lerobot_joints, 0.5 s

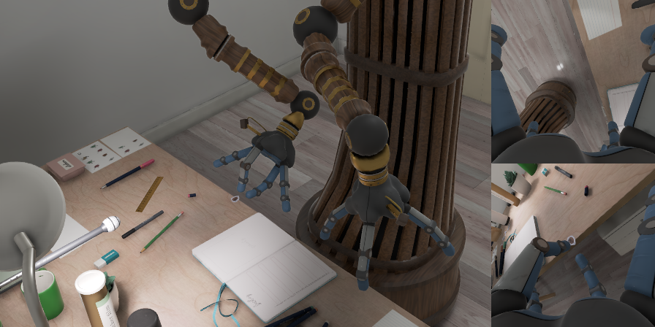R joints 18 60 -145 100 -5 -91 -41, 557 -73 13, 82 -10 -57, -56 7 -82, 22, tips 0 -21 179, 146 0 157, 0 20 179, -144 0 160. L joints -47 51 100 97 -57 -80 141, 599 381 87, -4 15 -99, 96 27 0, 195, tips 0 136 159, 137 0 162, 0 -137 162, -137 0 162. Torso joints 470. Camera 1474 898 1030, -57 -59 -57, -67 73 -10
{"right_j1.pos": 18.0, "right_j2.pos": 59.6, "right_j3.pos": -145.1, "right_j4.pos": 100.0, "right_j5.pos": -5.1, "right_j6.pos": -91.0, "right_j7.pos": -41.3, "right_grip.pos": 11, "right_thumb_x.pos": 0.0, "right_thumb_y.pos": -21.1, "right_thumb_z.pos": 179.2, "right_index_x.pos": 146.3, "right_index_y.pos": 0.0, "right_index_z.pos": 157.2, "right_middle_x.pos": 0.0, "right_middle_y.pos": 20.1, "right_middle_z.pos": 178.5, "right_ring_x.pos": -143.7, "right_ring_y.pos": -0.1, "right_ring_z.pos": 159.7, "left_j1.pos": -46.5, "left_j2.pos": 51.3, "left_j3.pos": 100.4, "left_j4.pos": 97.0, "left_j5.pos": -57.0, "left_j6.pos": -80.3, "left_j7.pos": 140.9, "left_grip.pos": 100, "left_thumb_x.pos": 0.0, "left_thumb_y.pos": 136.5, "left_thumb_z.pos": 158.8, "left_index_x.pos": 137.0, "left_index_y.pos": 0.0, "left_index_z.pos": 162.2, "left_middle_x.pos": 0.0, "left_middle_y.pos": -136.9, "left_middle_z.pos": 162.2, "left_ring_x.pos": -137.0, "left_ring_y.pos": 0.0, "left_ring_z.pos": 162.2, "t1.pos": 469.7}

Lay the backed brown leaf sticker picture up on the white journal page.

{"right_j1.pos": 21.2, "right_j2.pos": 58.6, "right_j3.pos": -143.8, "right_j4.pos": 97.7, "right_j5.pos": -7.4, "right_j6.pos": -87.7, "right_j7.pos": -44.3, "right_grip.pos": 11, "right_thumb_x.pos": 0.0, "right_thumb_y.pos": -20.8, "right_thumb_z.pos": 178.6, "right_index_x.pos": 146.7, "right_index_y.pos": 0.0, "right_index_z.pos": 157.1, "right_middle_x.pos": 0.0, "right_middle_y.pos": 20.5, "right_middle_z.pos": 178.7, "right_ring_x.pos": -146.4, "right_ring_y.pos": -0.1, "right_ring_z.pos": 157.8, "left_j1.pos": -46.5, "left_j2.pos": 51.4, "left_j3.pos": 100.4, "left_j4.pos": 97.0, "left_j5.pos": -57.1, "left_j6.pos": -80.4, "left_j7.pos": 140.8, "left_grip.pos": 100, "left_thumb_x.pos": 0.0, "left_thumb_y.pos": 137.2, "left_thumb_z.pos": 158.8, "left_index_x.pos": 138.0, "left_index_y.pos": 0.0, "left_index_z.pos": 161.3, "left_middle_x.pos": 0.0, "left_middle_y.pos": -138.0, "left_middle_z.pos": 161.3, "left_ring_x.pos": -138.0, "left_ring_y.pos": 0.0, "left_ring_z.pos": 161.3, "t1.pos": 468.9}
